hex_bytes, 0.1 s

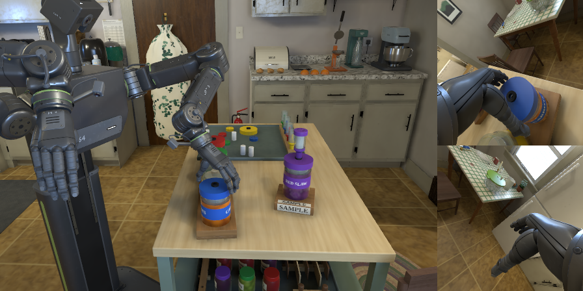R -257 262 485, 0 100 0, 33 0 -95, 81, tips 13 -10 103, 18 89 104, 3 90 105, -11 90 102, -24 88 86. L -21 454 776, -2 100 0, -84 -2 54, 81, tips 12 16 100, 18 -95 101, 3 -96 102, -10 -96 99, -24 -93 82. Base. Camera 1447, -1 39 92, 100 2 0

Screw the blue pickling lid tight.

8008008008008008000008008008008008008008008008008008008008008008008027FF80A8068076AB0008007E581480081981380082781380082781480082D820800800800
